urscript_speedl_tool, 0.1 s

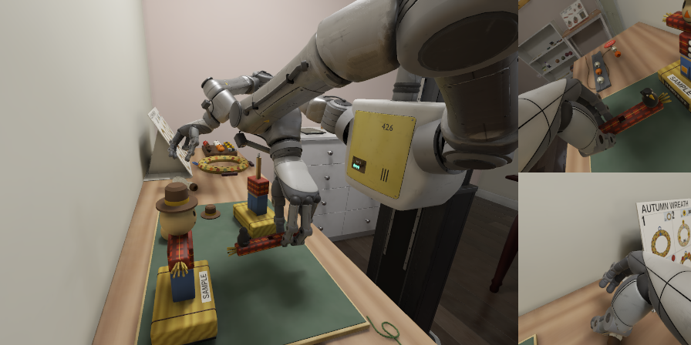R -262 218 818, -27 86 -44, -85 0 52, 50, tips 13 18 134, 26 84 136, 7 83 136, -11 43 71. L 58 260 414, -8 100 -4, -41 0 91, 18, tips 16 -33 134, 26 -68 135, 7 -68 135, -11 -46 61. Base. Camera 1156, 1 31 95, 100 -3 0

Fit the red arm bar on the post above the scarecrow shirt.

speedl(in_tool([0.000, 0.000, 0.000, 0.00, 0.00, 0.00]), a=5) # right
rq_move(132) # right
set_thumb([0.000, 0.000, 0.000]) # right
set_index([0.000, 0.000, 0.000]) # right
set_middle([0.000, 0.000, 0.000]) # right
set_ring([0.000, 0.000, 0.000]) # right
speedl(in_tool([-0.010, 0.059, -0.074, -0.06, 0.00, 0.67]), a=5) # left
rq_move(246) # left
set_thumb([0.000, 0.000, 0.000]) # left
set_index([0.000, 0.000, 0.000]) # left
set_middle([0.000, 0.000, 0.000]) # left
set_ring([0.000, 0.000, 0.000]) # left
set_base([0.000, 0.000, 0.00])
